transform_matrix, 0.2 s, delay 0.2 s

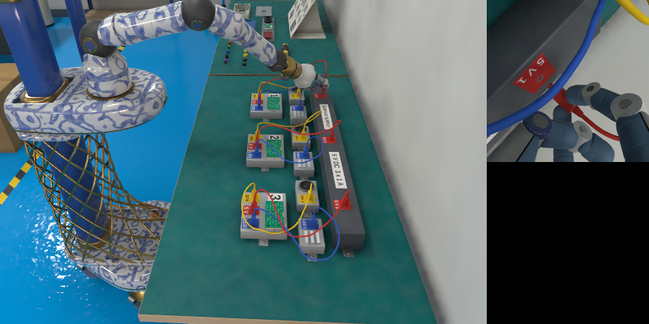R 790 187 102, 72 41 -57, 50 27 82, 18, tips 0 28 102, 11 0 144, -12 0 144. Base. Camera 570 -1177 780, -5 79 -61, 100 5 -2
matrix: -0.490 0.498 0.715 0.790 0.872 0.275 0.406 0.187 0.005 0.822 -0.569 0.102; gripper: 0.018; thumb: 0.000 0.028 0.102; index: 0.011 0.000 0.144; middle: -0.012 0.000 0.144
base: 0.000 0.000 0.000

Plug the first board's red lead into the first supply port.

matrix: -0.490 0.502 0.712 0.788 0.871 0.268 0.411 0.186 0.016 0.822 -0.569 0.091; gripper: 0.003; thumb: 0.000 0.029 0.102; index: -0.005 0.000 0.136; middle: 0.004 -0.001 0.136
